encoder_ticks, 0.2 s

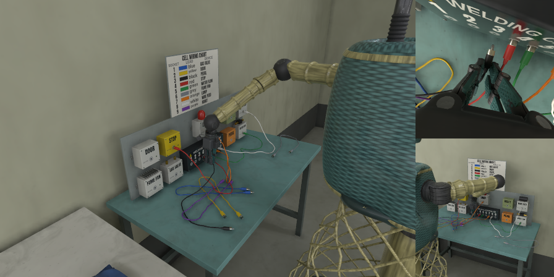R joints 91 26 59 88 -93 -58 63, 805 -74 63, 9 0 -100, 1 -100 0, 14. Torso joints 756. Base. Camera -26 971 775, 58 -71 -40, -79 -61 -3
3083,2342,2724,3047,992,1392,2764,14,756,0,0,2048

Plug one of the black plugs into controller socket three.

3083,2342,2723,3046,990,1394,2761,0,756,0,0,2048
